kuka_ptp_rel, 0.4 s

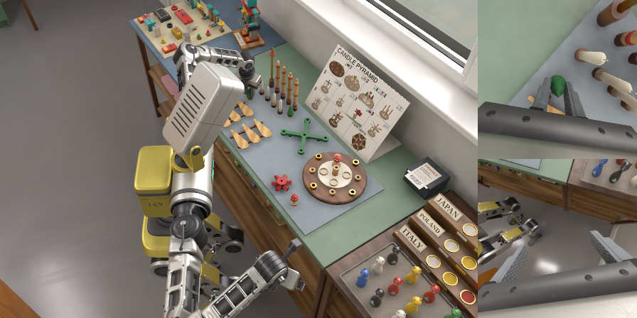R joints 100 95 -70 124 116 -97 -24, 304 -334 290, 17 30 -94, 87 -50 0, 110. L joints 54 105 -86 83 99 -55 38, 240 667 46, 7 12 -99, 87 -49 0, 23. Torso joints 360. Base. Camera 225 -881 1508, -2 62 -78, 100 -1 -4

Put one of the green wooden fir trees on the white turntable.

L: PTP_REL {A1 0.52, A2 1.63, A3 4.49, A4 3.77, A5 -1.99, A6 -4.51, A7 1.67}
L: GRIP(17.5)
